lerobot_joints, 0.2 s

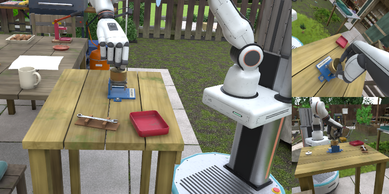R joints 30 32 74 0 109 -150, 606 -174 106, 0 0 -100, 16 99 0, 3, tips 24 49 155, 25 84 156, 9 63 98, -14 57 88, -31 56 79. Torso joints 421. Base. Camera 1139 784 477, -53 -75 -40, -83 55 6
{"j1.pos": 29.5, "j2.pos": 32.0, "j3.pos": 73.6, "j4.pos": -0.4, "j5.pos": 108.5, "j6.pos": -150.0, "grip.pos": 3, "thumb_x.pos": 24.3, "thumb_y.pos": 48.8, "thumb_z.pos": 154.7, "index_x.pos": 25.4, "index_y.pos": 83.8, "index_z.pos": 156.3, "middle_x.pos": 9.3, "middle_y.pos": 63.3, "middle_z.pos": 98.2, "ring_x.pos": -13.8, "ring_y.pos": 57.4, "ring_z.pos": 88.1, "little_x.pos": -30.7, "little_y.pos": 56.0, "little_z.pos": 79.3, "t1.pos": 421.1, "forward.pos": 0.0, "left.pos": 0.0, "turn_left.pos": 0.0}

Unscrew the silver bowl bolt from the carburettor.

{"j1.pos": 31.3, "j2.pos": 24.4, "j3.pos": 84.9, "j4.pos": 11.6, "j5.pos": 90.6, "j6.pos": -130.5, "grip.pos": 3, "thumb_x.pos": 24.6, "thumb_y.pos": 49.0, "thumb_z.pos": 154.7, "index_x.pos": 25.2, "index_y.pos": 83.5, "index_z.pos": 156.1, "middle_x.pos": 8.3, "middle_y.pos": 63.8, "middle_z.pos": 101.9, "ring_x.pos": -13.8, "ring_y.pos": 57.0, "ring_z.pos": 92.4, "little_x.pos": -30.0, "little_y.pos": 55.6, "little_z.pos": 81.5, "t1.pos": 421.1, "forward.pos": 0.0, "left.pos": -0.1, "turn_left.pos": 0.0}
